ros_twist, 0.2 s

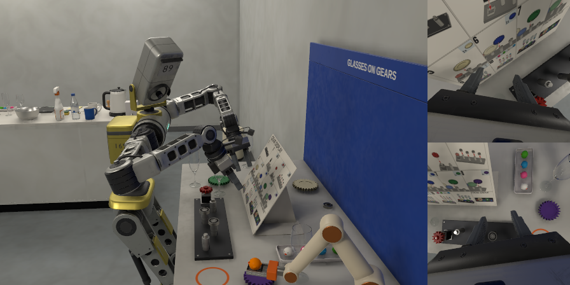R 368 -338 236, 48 13 -86, 27 -96 0, 52. L 429 13 154, 27 -29 -92, -71 -70 1, 65. Base. Camera 281 -1529 769, 1 95 -31, 100 -2 -2

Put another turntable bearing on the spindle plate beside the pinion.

right_twist: {linear: {x: 0.000, y: 0.000, z: 0.000}, angular: {x: 0.00, y: 0.00, z: 0.00}}
right_gripper: {position: 0.052}
left_twist: {linear: {x: 0.047, y: 0.234, z: 0.019}, angular: {x: 0.07, y: 0.07, z: 0.52}}
left_gripper: {position: 0.065}
cmd_vel: {linear: {x: 0.000, y: 0.000}, angular: {z: 0.00}}
